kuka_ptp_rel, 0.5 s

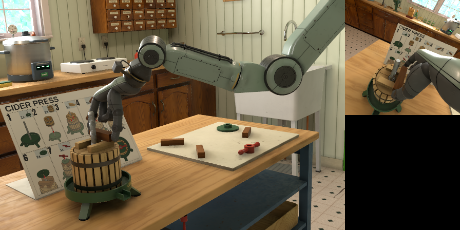R joints 17 35 75 -18 -73 52, 786 -248 195, 27 12 -96, 45 -89 1, 59, tips 20 4 149, 20 111 151, 8 54 76, -13 51 67. Torso joints 703. Base. Camera 967 839 482, -33 -92 -23, -94 35 -5

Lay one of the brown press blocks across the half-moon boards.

PTP_REL {A1 0.01, A2 0.52, A3 1.27, A4 0.17, A5 -1.71, A6 -0.57}
GRIP(71.8)
SET_thumb({thumb_x -1.2, thumb_y -10.8, thumb_z -0.1})
SET_index({index_x -0.2, index_y 9.3, index_z -0.3})
SET_middle({middle_x 0.0, middle_y -2.0, middle_z 8.1})
SET_ring({ring_x 0.0, ring_y -1.0, ring_z 6.1})
